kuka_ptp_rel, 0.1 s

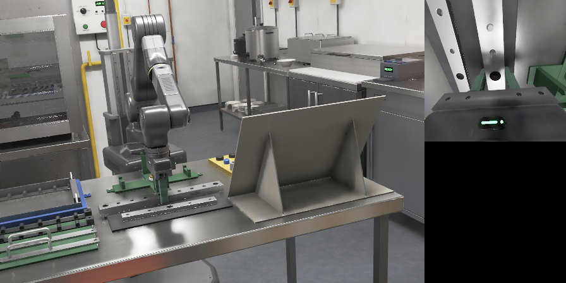R joints 12 54 68 0 59 -92, 634 -188 22, 0 0 -100, -99 17 0, 40. Torso joints 470. Base. Camera 1858 -686 524, -85 47 -26, 50 86 -8

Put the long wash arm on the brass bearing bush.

PTP_REL {A1 -0.01, A2 -0.35, A3 -0.07, A4 0.00, A5 0.41, A6 0.00}
GRIP(29.5)
